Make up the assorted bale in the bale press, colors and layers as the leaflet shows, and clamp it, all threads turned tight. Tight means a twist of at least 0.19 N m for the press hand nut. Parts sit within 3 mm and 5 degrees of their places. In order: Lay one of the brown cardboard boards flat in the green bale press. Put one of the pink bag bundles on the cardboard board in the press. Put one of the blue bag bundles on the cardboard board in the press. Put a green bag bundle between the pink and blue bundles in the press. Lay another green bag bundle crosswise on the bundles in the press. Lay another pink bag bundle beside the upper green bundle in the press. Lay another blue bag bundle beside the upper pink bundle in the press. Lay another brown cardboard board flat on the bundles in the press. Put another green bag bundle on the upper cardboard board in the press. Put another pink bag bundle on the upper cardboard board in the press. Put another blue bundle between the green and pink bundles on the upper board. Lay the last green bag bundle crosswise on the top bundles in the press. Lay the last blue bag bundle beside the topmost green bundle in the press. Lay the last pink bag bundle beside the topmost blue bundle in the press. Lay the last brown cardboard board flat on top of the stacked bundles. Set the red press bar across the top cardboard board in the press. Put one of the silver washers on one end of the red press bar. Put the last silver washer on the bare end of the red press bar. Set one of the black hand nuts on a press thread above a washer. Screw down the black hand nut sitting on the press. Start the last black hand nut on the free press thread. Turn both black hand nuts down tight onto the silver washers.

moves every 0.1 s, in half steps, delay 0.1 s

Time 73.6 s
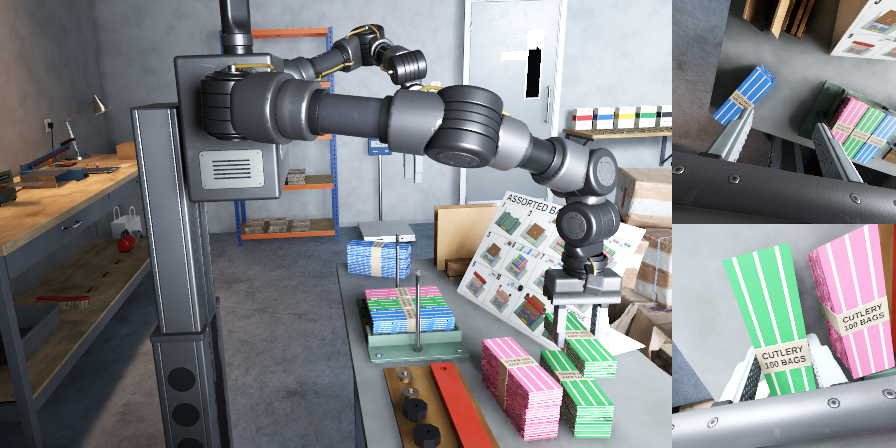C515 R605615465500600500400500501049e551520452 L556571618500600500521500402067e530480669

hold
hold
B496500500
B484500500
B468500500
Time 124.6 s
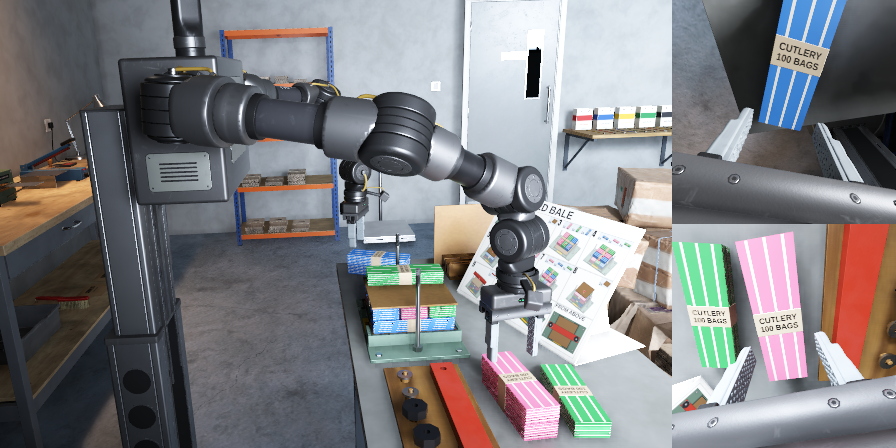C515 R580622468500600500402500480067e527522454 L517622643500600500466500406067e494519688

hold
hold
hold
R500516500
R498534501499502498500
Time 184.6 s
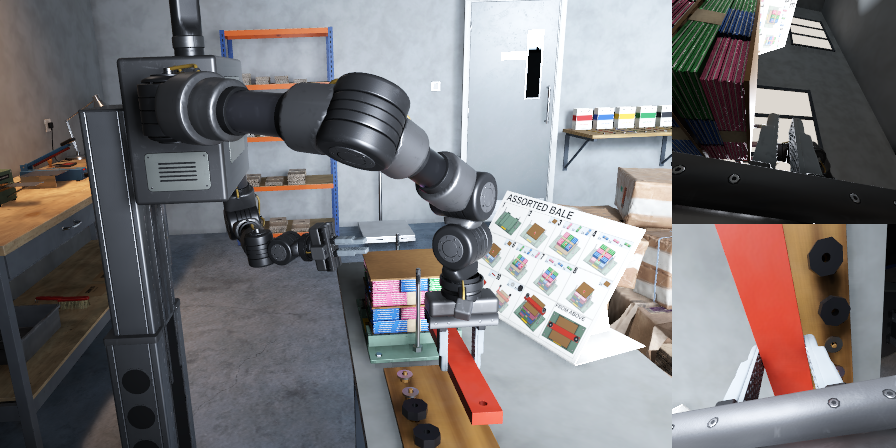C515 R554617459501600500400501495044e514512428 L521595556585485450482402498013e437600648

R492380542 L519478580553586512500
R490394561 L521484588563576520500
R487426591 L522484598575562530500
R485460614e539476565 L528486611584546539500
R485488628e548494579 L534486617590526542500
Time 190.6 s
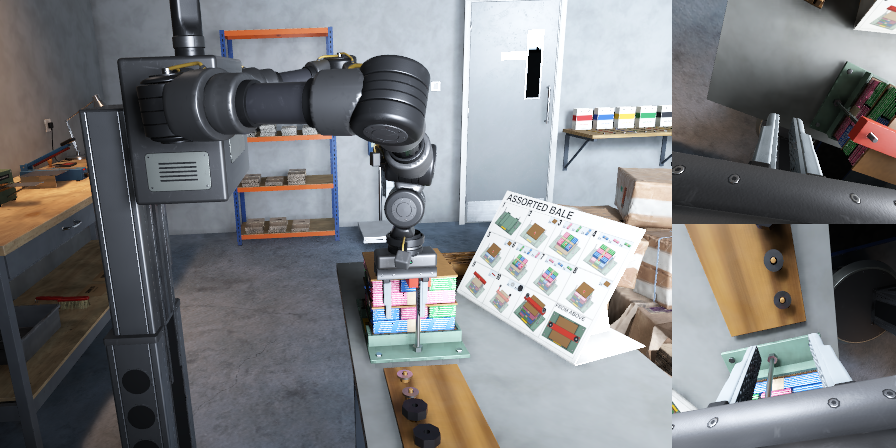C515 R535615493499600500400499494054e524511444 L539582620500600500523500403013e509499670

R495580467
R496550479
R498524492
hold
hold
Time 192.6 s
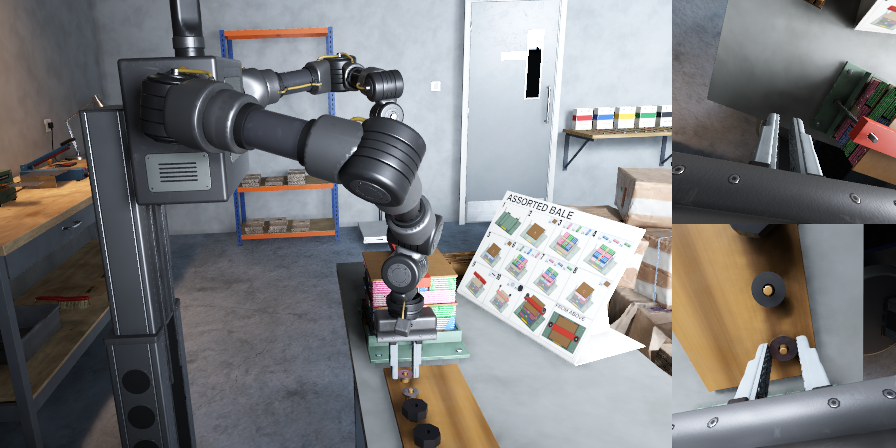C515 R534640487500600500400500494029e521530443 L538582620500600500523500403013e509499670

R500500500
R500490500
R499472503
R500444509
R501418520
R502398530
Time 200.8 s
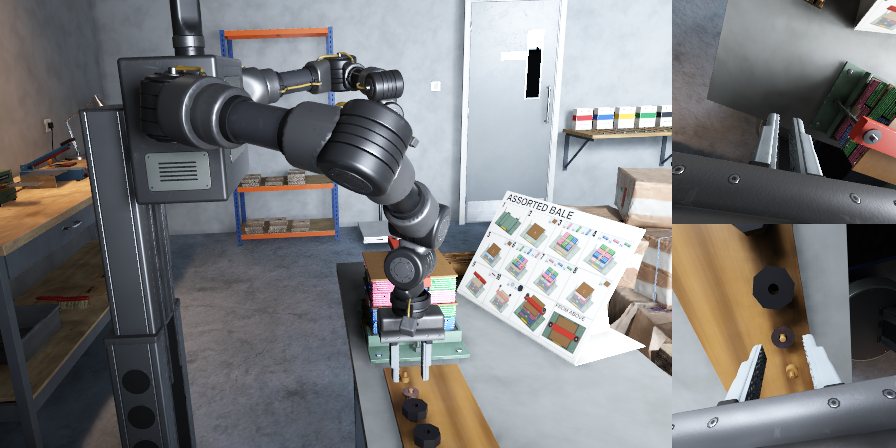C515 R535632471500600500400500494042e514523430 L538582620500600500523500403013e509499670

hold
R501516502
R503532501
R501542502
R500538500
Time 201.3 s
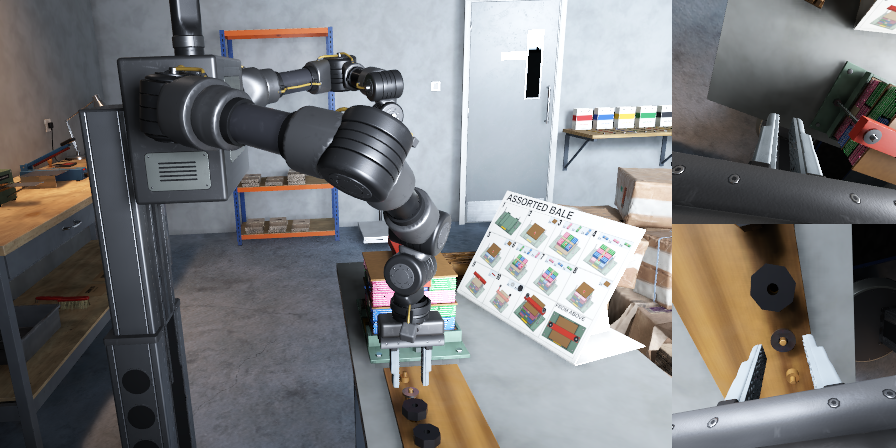C515 R535636471500600500400500494042e514525431 L538582620500600500523500403013e509499670

R500524500
hold
hold
hold
R498498501500500500460
R500500500500500500460
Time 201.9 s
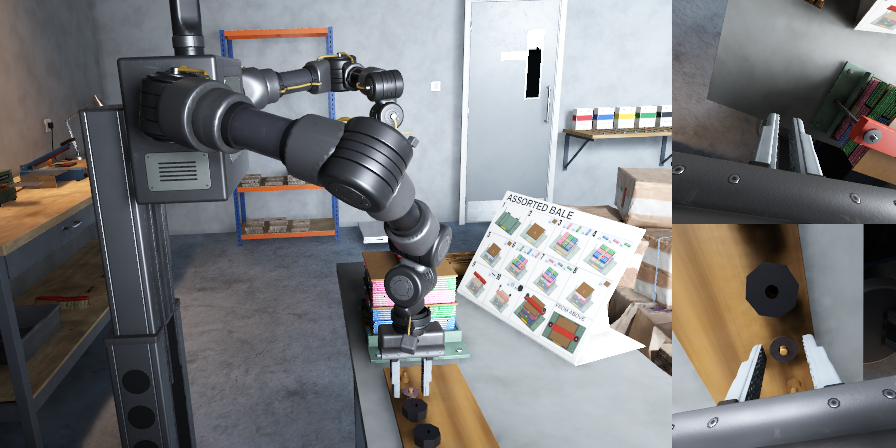C515 R535641471500600500400500494042e514529432 L538582620500600500523500403013e509499670

R500500500500500500460
hold
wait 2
R499490503
R500470504
R504440516
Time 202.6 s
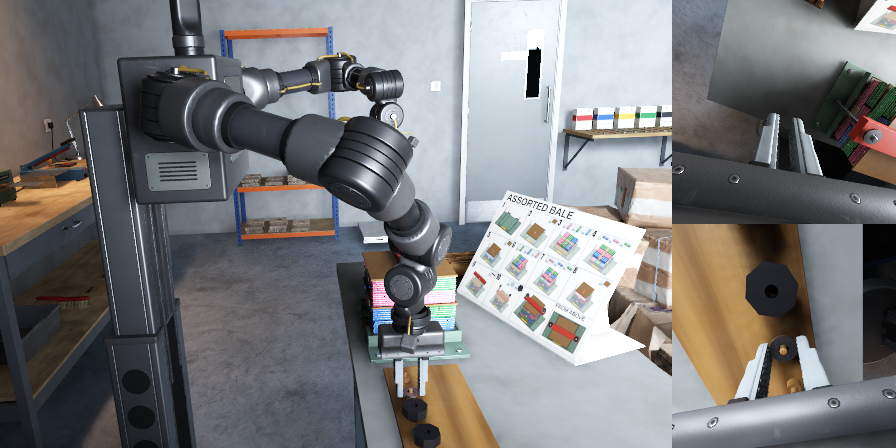C515 R535640472500600500400500494029e514528432 L538582620500600500523500403013e509499670

R506414530e513440505
R510396547
R511390559
R516392572
R518400581
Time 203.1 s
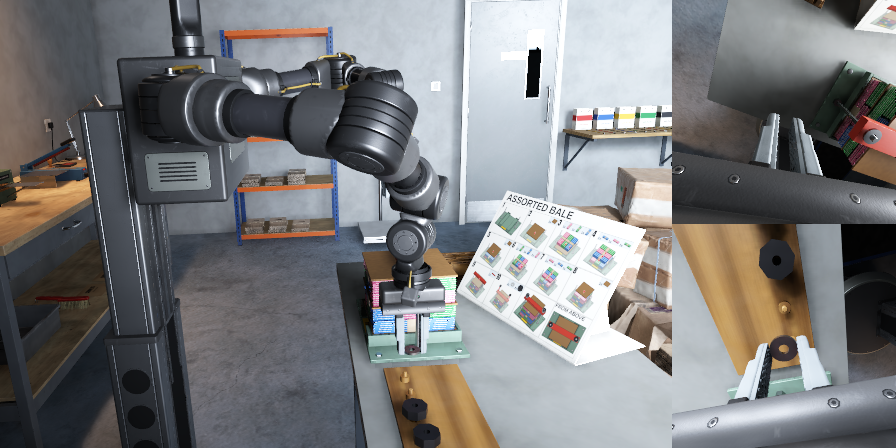C515 R537620480501600500400501494029e518515433 L538582620500600500523500403013e509499670

R519408589e534438564
R520414595e534440573
R520422599e532446582
R521430606e530456592
R519458593500502500500e524472580
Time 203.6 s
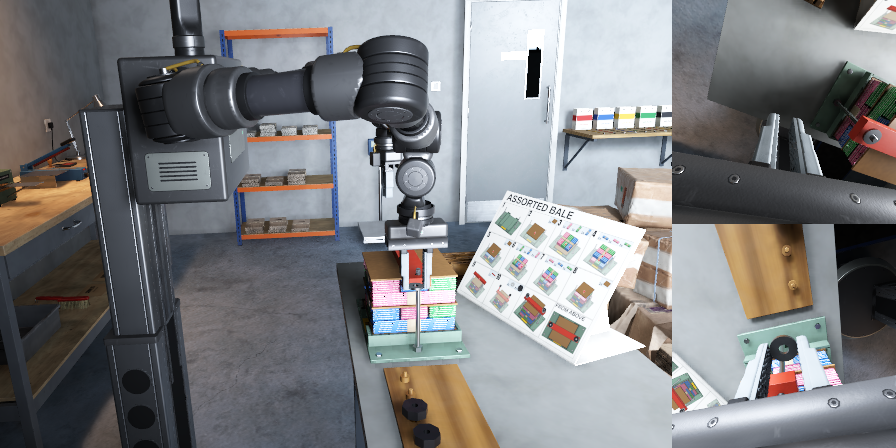C515 R541598501500600500400500494029e525501449 L538582620500600500523500403013e509499670

R514496569
R508518538
hold
hold
hold
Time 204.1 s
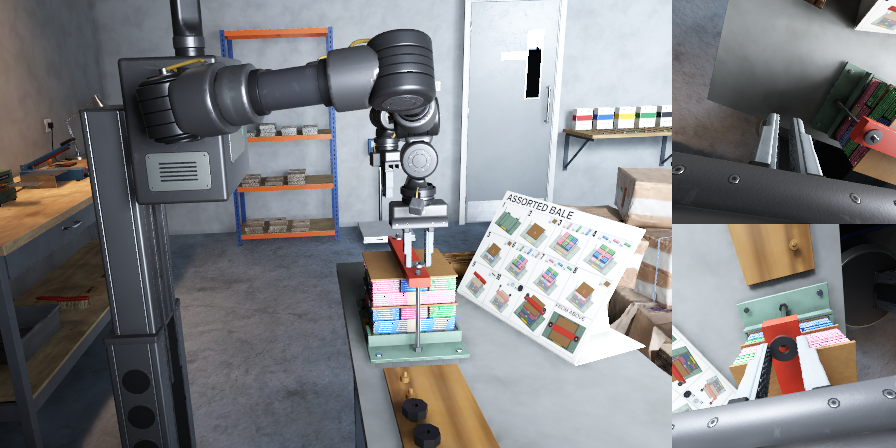C515 R544595516500600499400500495029e529500463 L538582620500600500523499403013e509499670

hold
R499506503
R501514502
R500518500
R501518497
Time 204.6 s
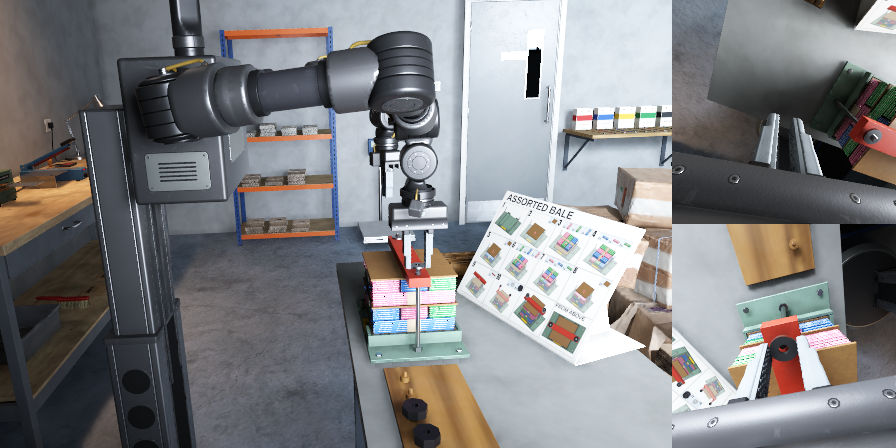C515 R544596516500600500400500495029e530501463 L538582620500600500523499403013e509499670

R499516498
R500514500
hold
hold
hold
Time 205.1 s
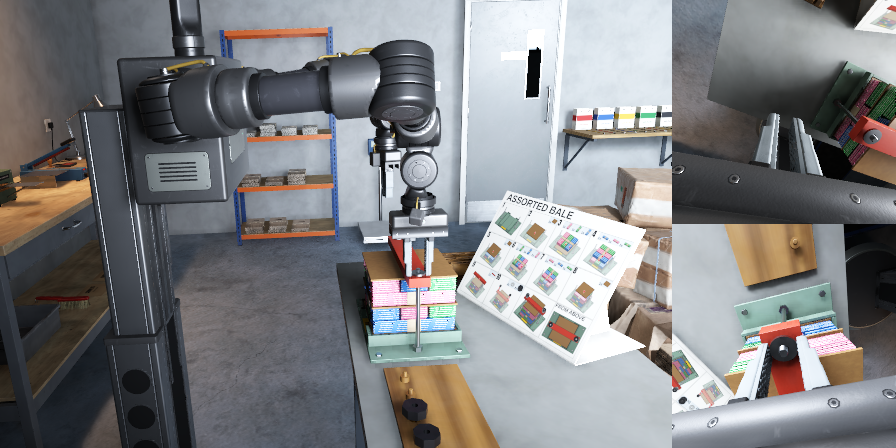C515 R544600515500600500400500495029e530503463 L538582620500600500523500403013e509499670

hold
R499500498500500500525
hold
hold
hold
hold
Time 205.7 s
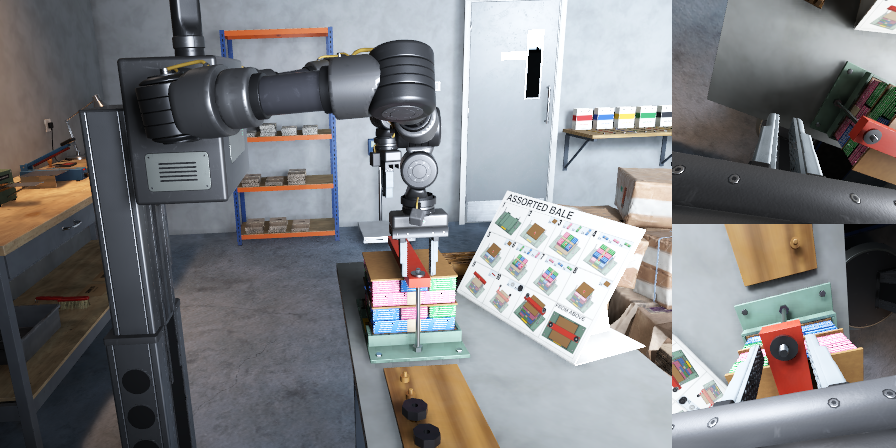C515 R544600515500600500400500495053e530503463 L538582620500600500523500403013e509499670

hold
R497492495
R496478484500502500500
R493486459500508500500
R489520428500514500500
R484554401500518500500
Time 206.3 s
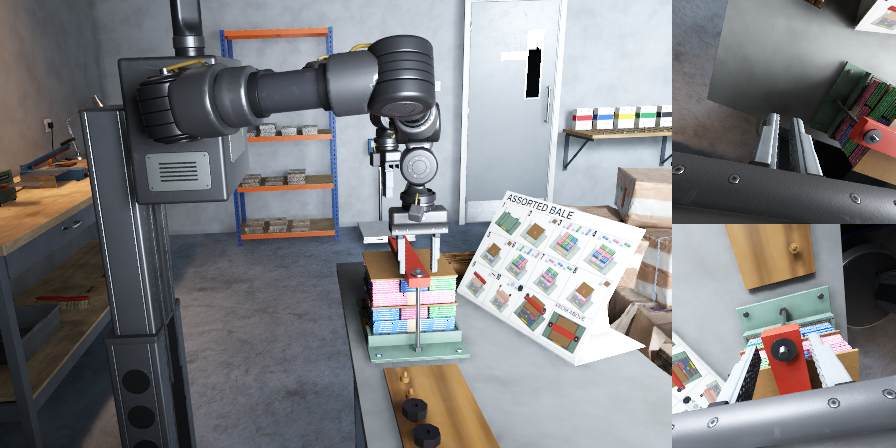C515 R544597512500600500400500497054e529501460 L538582620500600500523499403013e509499670

R483568390500520500500e469540410
R483568390500520500500e463538411 Le500498500
R482566393500520500500e458538416 Le500498500
R481566394500520500500e456540419
R481564394500520500500
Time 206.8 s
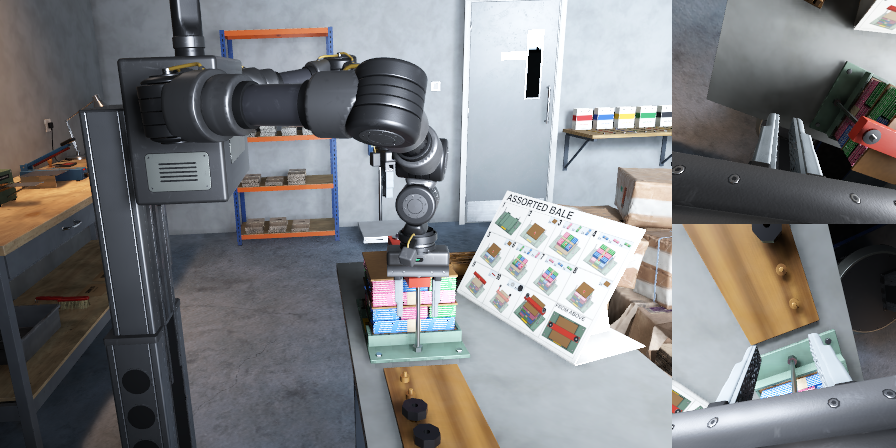C515 R540612488500600500401500513054e521511439 L538582620500600500523500403013e509499670

R481566394500518500500
R482564393500518500500
R486558404500518500500
R489546425499514498500
R493528454499508498500
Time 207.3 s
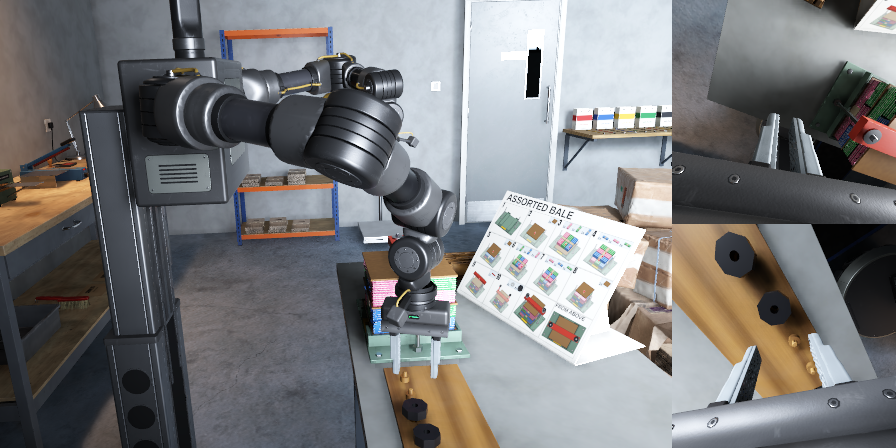C515 R536627462500600500404500528054e509520423 L538582620500600500523500403013e509499670

R496512479
R498502496500502500500e501496502
R500500500
hold
hold
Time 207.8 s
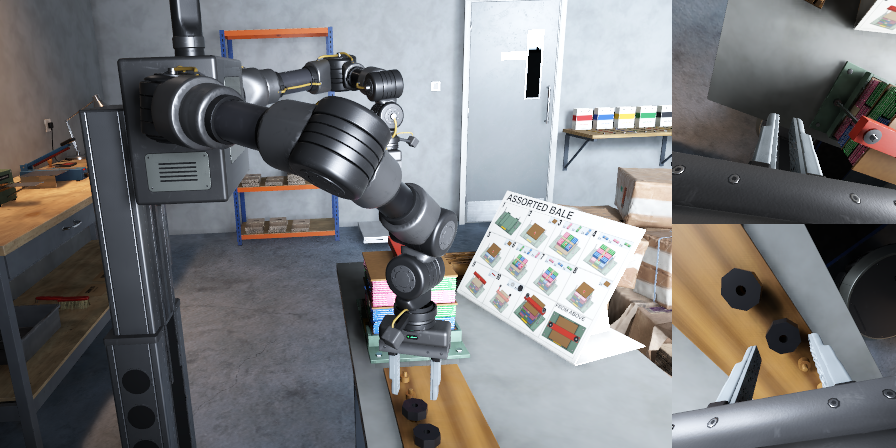C515 R535631456500600500405500532054e506521420 L538582620500600500523499403013e509499670

R500522500
R500542500
R497556499
R500548500
R500530500
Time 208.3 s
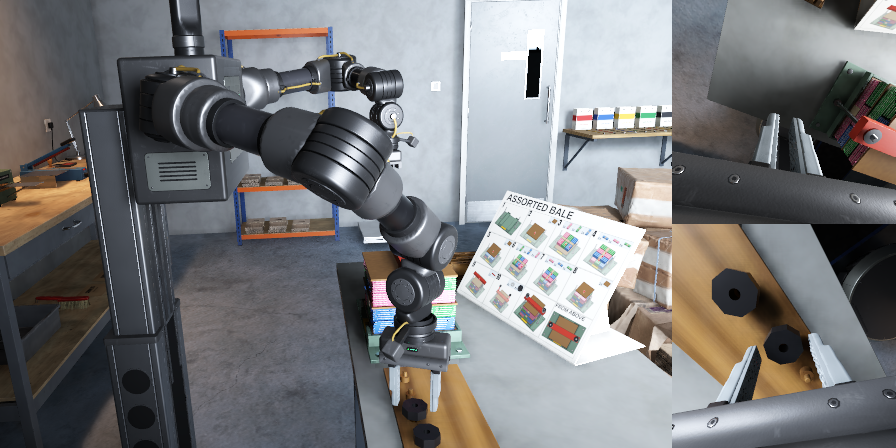C515 R535638456500600500405500532054e507526421 L538582620500600500523500403013e509499670

R500512500
hold
hold
hold
R500500500500500500460
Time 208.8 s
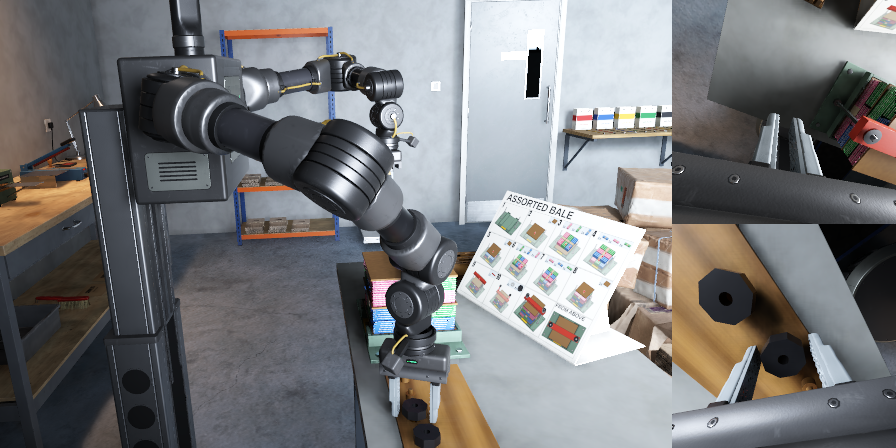C515 R534642456500600500405500532054e507528422 L538582620500600500523500403013e509499670

R500500500500500500460
R500500500500500500460
hold
R500498500500500500460
hold
R501490502
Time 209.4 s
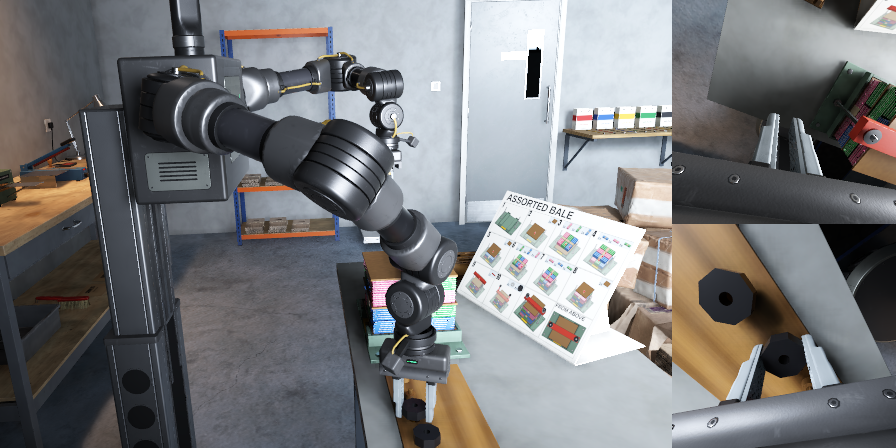C515 R534642456500600500405500532040e507528422 L538582620500600500523500403013e509499670

R501474506500498500500
R502448517500494500500
R500424531500488500500e508452498
R502406548500484500500e518438509
R501398560500480500500
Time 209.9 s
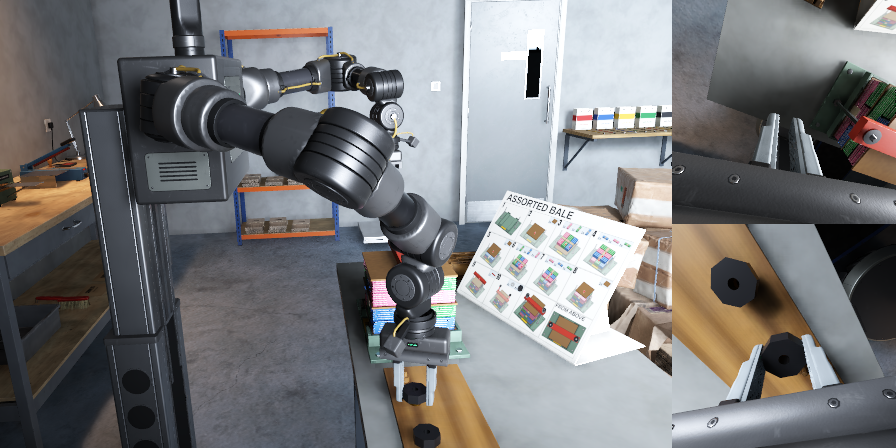C515 R535633459500600500404500528040e507523422 L538582620500600500523500403013e509499670

R503402570500476500500
R503408579501472502500
R505416587499470503500
R504424594498468501500
R505428600500466500500e545448578
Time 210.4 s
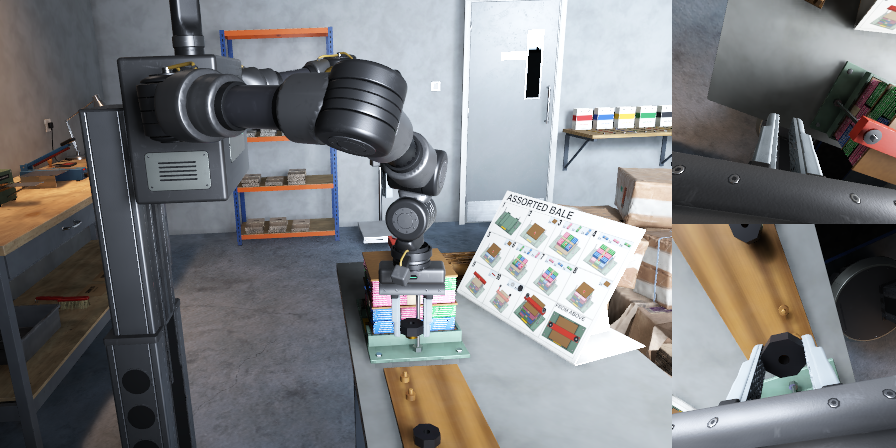C515 R536610476500600500400500508040e514509428 L538582620500600500523500403013e509499670

R504430603500466500500
R504432603500466500500
R506438606500464500500
R505452609501462502500
R506470615501460502500
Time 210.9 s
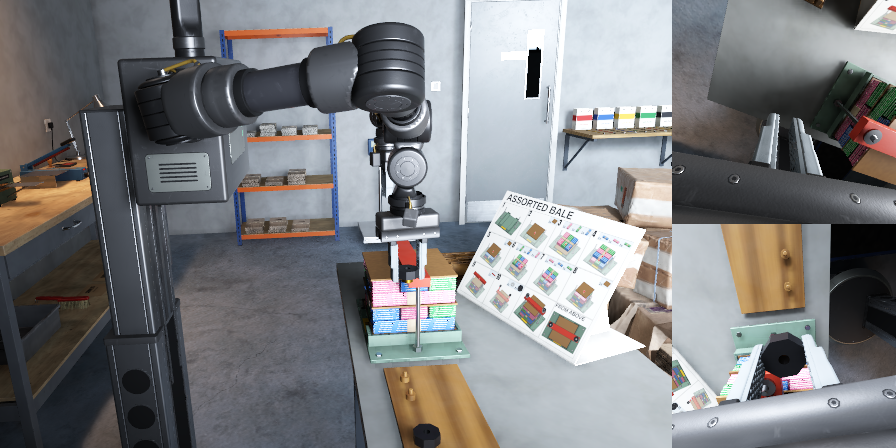C515 R537594500501600500402501480040e524498448 L538582620500600500523500403013e509499670

R506488620500460500500e530486615
R506498624500458500500e526492619
R506500624502458499500e518496621
R505500623502458499500
R506500620502458499500
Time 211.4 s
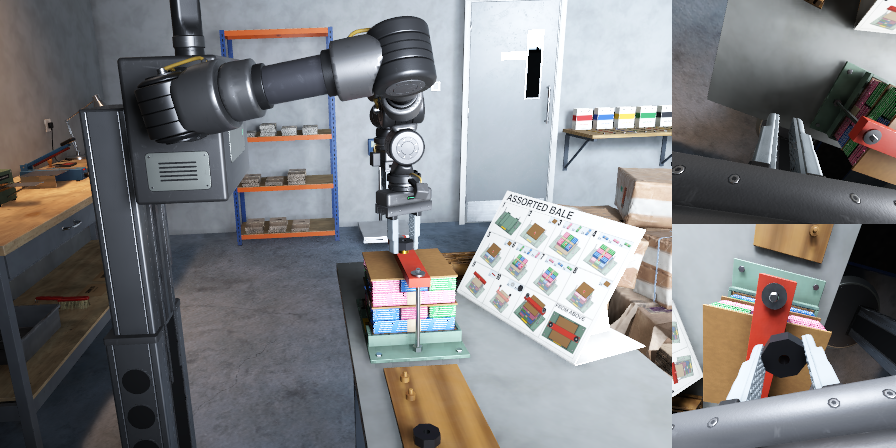C515 R538590529500600500414499448040e531494475 L538582620500600500523500403013e509499670

R505502623500458500500
R506502620500458500500
R505502623502458499500
R506500620502460499500e472500619
R505500618501460497500e464502621
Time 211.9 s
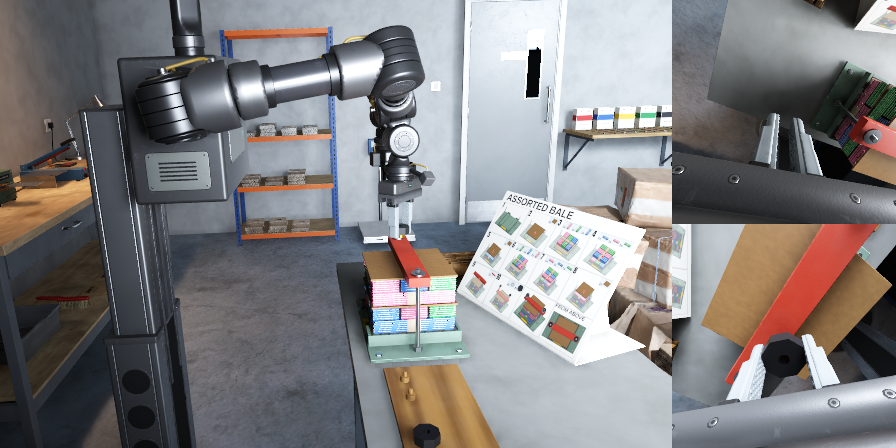C515 R540591558499600500438499422040e529496504 L538582620500600500523500403013e509499670

R504506598501466497500e464506603
R502518568502476499500
R502520535502488499500
hold
R502504499
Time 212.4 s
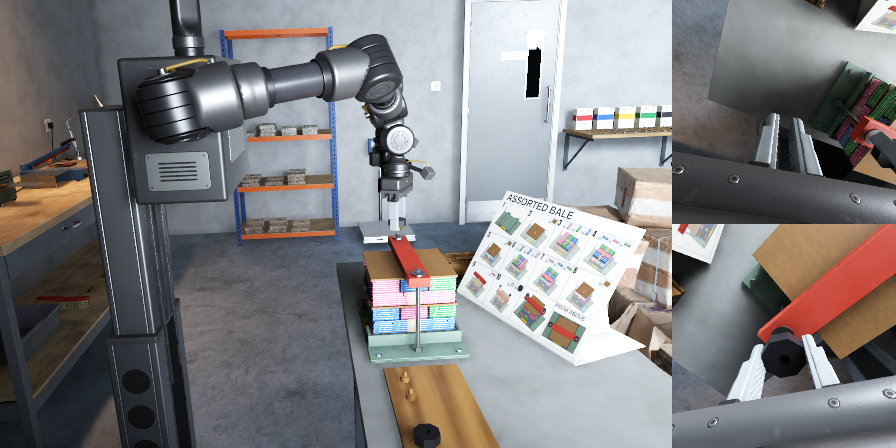C515 R541593579500600500459500409040e522498525 L538582620501600500523499403013e509499670

R501500497500500500500
hold
hold
R499506498
R501512497
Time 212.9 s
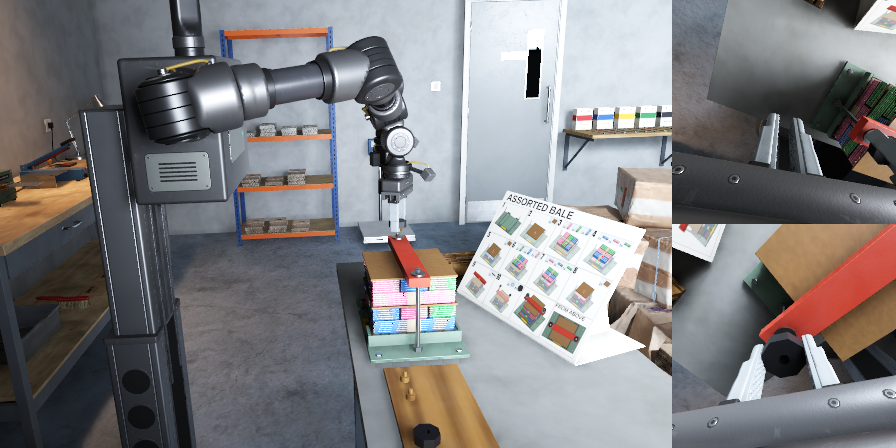C515 R541594579500600500459500409040e522499526 L538582620500600500523500403013e509499670

R501514497
R502512499500508500500
R500508500500544500500
R500504500500584500500
R500502500500610500500
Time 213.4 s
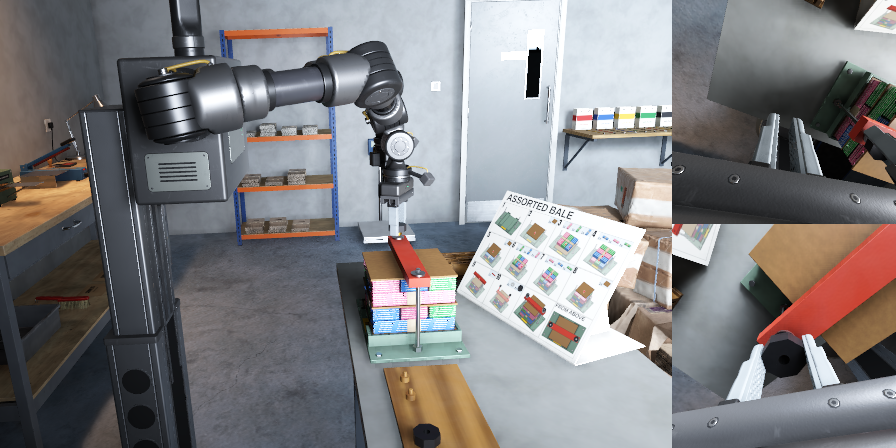C515 R541596579500600500451500413040e523501526 L538582620501600500523500403013e509499670

R500502500500620500500
R500502500500620500500e504518496
R500502500500620500500e500506500
R500502500500620500500e500500500
R498502501500612500500e500504500
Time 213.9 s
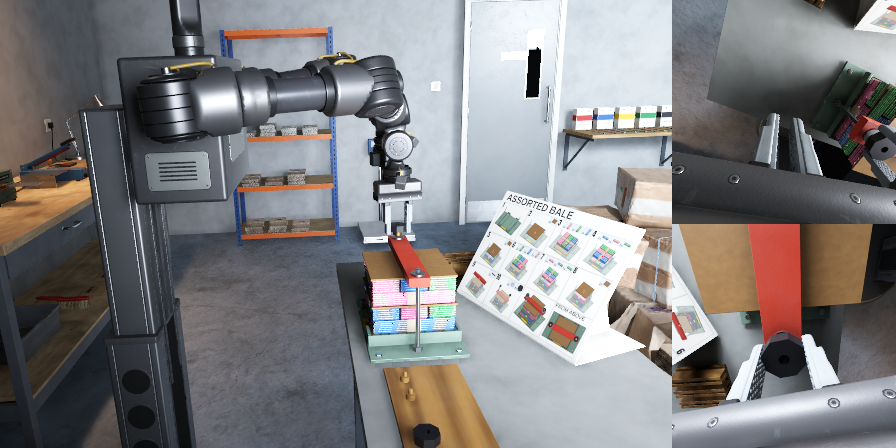C515 R541596579500600500401500489040e524506524 L538582620501600500523500403013e509499670

R500502500500576500500
hold
R500502500500508500500
hold
hold
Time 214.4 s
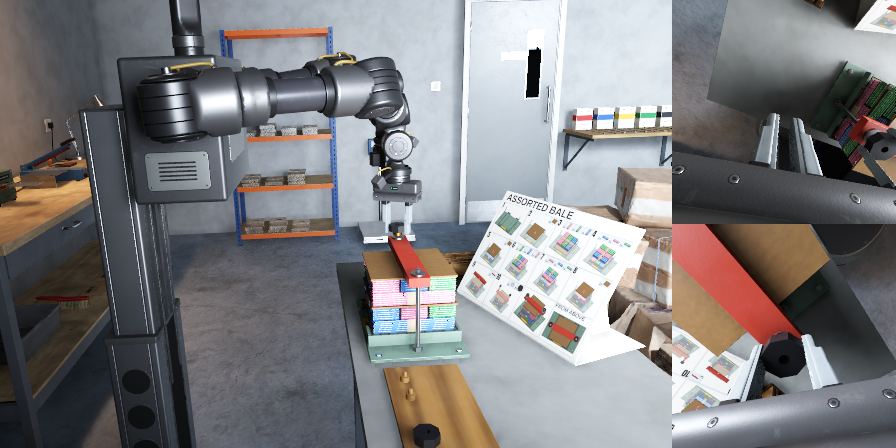C515 R541596579500600500409500541040e524507524 L538582620501600500523500403013e509499670

R500502500500500500514 L500500500501500502539
hold
hold
hold
hold
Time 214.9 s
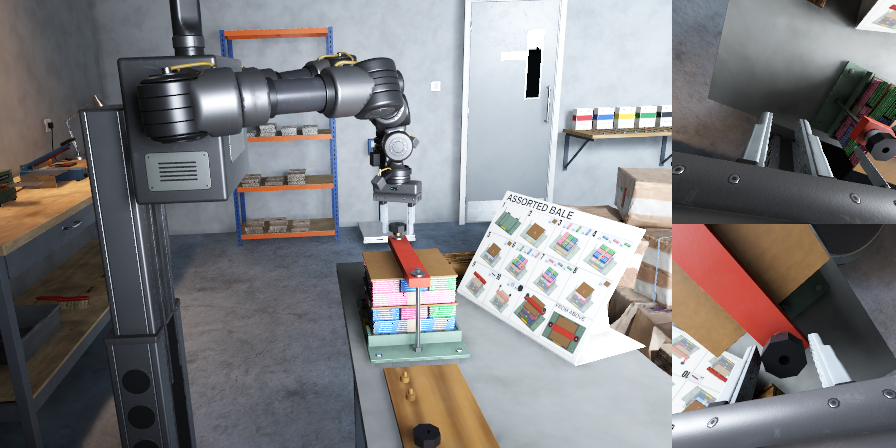C515 R541597579500600500409500541054e524507524 L538582620500600500523500403034e509499670

hold
R499484498500498500500 L499500489499494498500
R500458496e499454494 L502502472500484500500e513488480
R498446470500484500500e508434467 L503506452500470500500e524478459
R497456426500460500500e522434427 L504506431500456500500e533466437
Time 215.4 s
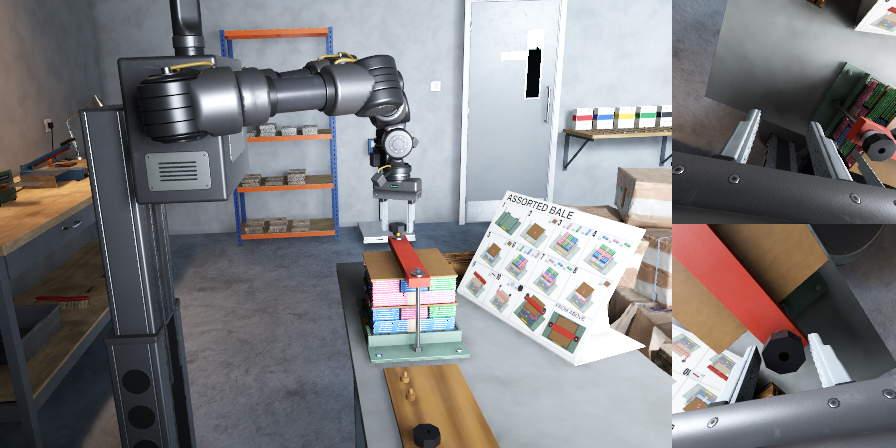C515 R541594579500600500409500541054e524504524 L538583618500600500527500404052e510499669

R498474387500438500500e531450391 L503508416500448500500e537466426
R498484369501430502500e529458378 L506508408500444500500e536464415
R497486368501428502500e520462378 L506508408500444500500e535476413
R496488370500428500500e512466380 L506508412500444500500
R496490375500426500500e506478381 L502508419500444500500
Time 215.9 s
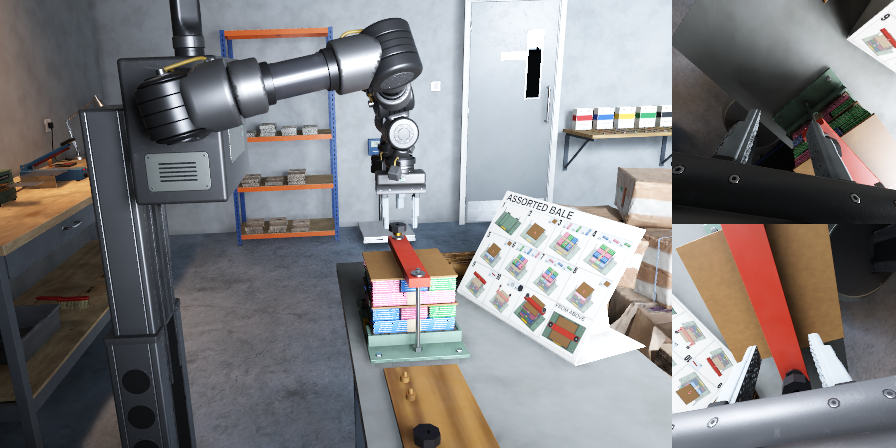C515 R540587555500600500400500496054e529492500 L540585599500600500563500422052e518491651

R495494373498426501500 L501508421500444500500
R495498373498428501500 L503506429500452500500
R496500370500428500500 L503506443500464500500
R496508370500428500500 L502504463500478500500
R497516372498426501500e475494392 L501502484
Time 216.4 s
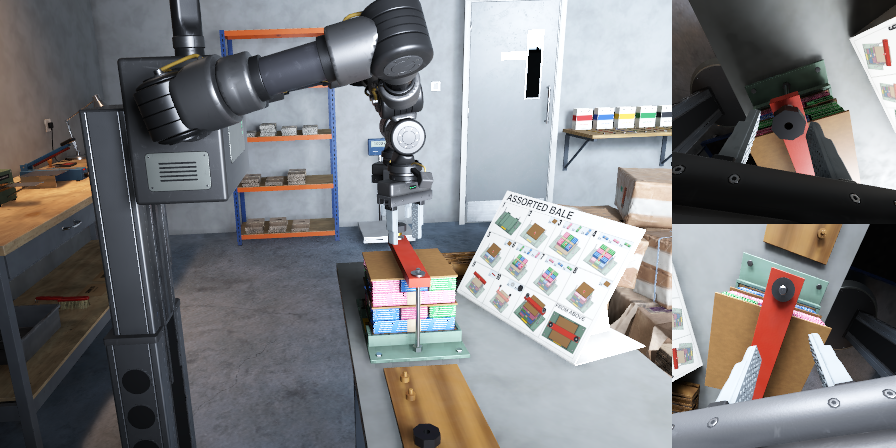C515 R539585524501600500420501440054e529487471 L540586581500600500589500454052e524494635

R496532379498430501500e474506403
R497550386498432501500e475520410
R495564391500436500500e474548408
R498570392500438500500e471570405
R499572389500438500500e463582402
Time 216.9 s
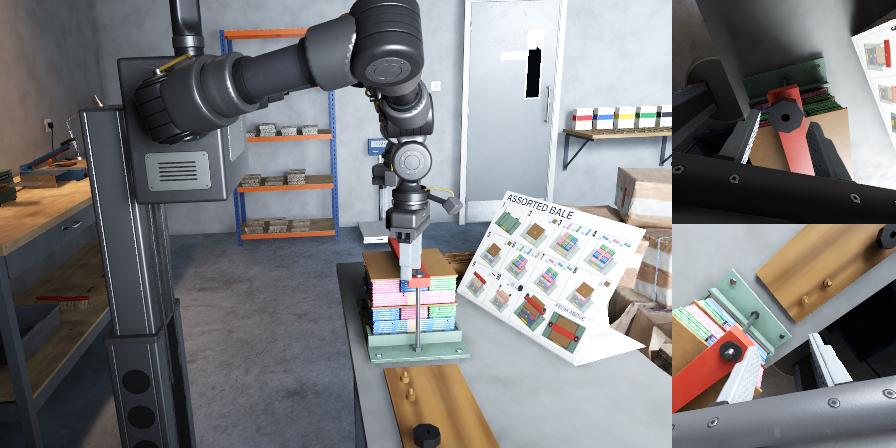C515 R538594496500600500466500406054e522490447 L540587580500600500591500458052e525494633

R497570390500438500500e456574408
R496568393499438498500e452570417
R496568393499438498500e449562425
R496570393499438498500e450552435
R498568392500438500500e447552439 Le500498500
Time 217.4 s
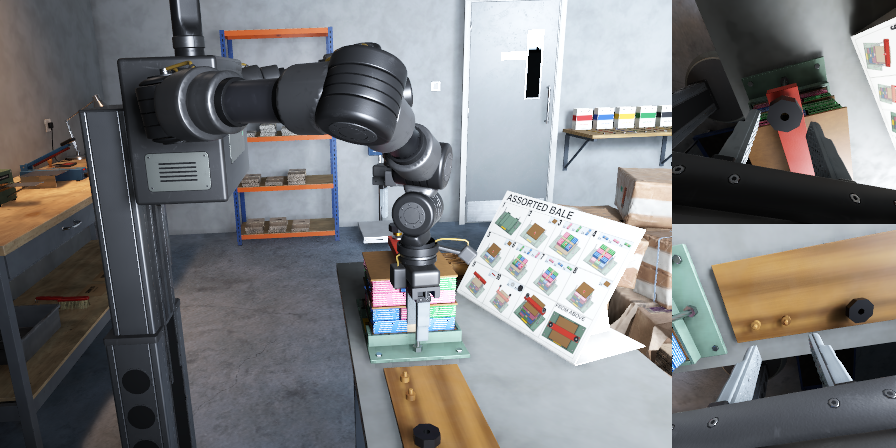C515 R537611469500600500516500401054e512508426 L540587579500600500591500458052e525495633

R497568394500438500500 L500500500500498500500
R498568396500440500500e451546455
R498558410499448498500e462538468
R498544432499460498500
R498526456499474498500
